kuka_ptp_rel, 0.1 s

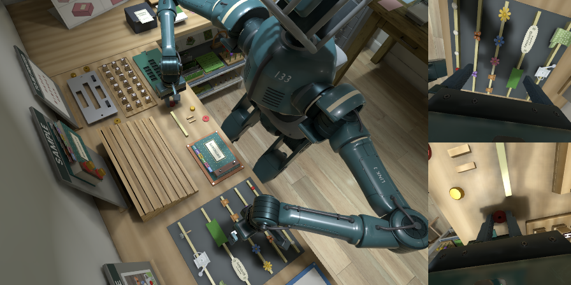R joints 76 73 -103 133 -112 73 -26, 301 -273 13, 1 0 -100, 100 -1 1, 28. L joints 101 75 -107 122 89 -83 -44, 369 322 111, 0 0 -100, 100 -1 0, 110. Torso joints 369. Base. Camera 609 367 936, -33 -37 -87, -83 55 9

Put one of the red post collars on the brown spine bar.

R: PTP_REL {A1 0.94, A2 0.45, A3 0.90, A4 0.82, A5 1.38, A6 1.23, A7 -0.13}
R: GRIP(20.7)
